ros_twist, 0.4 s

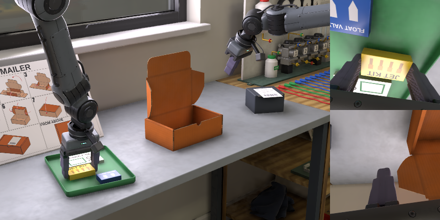R 335 -184 206, 48 12 -87, -35 94 -7, 0. L 182 419 23, 24 1 -97, -3 100 0, 77. Base. Camera -1128 787 659, 85 -42 -32, -44 -90 -1

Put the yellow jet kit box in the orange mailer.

right_twist: {linear: {x: 0.000, y: 0.000, z: 0.000}, angular: {x: 0.00, y: 0.00, z: 0.00}}
right_gripper: {position: 0.000}
left_twist: {linear: {x: 0.002, y: -0.029, z: 0.135}, angular: {x: 0.00, y: 0.00, z: 0.02}}
left_gripper: {position: 0.075}
cmd_vel: {linear: {x: 0.000, y: 0.000}, angular: {z: 0.000}}
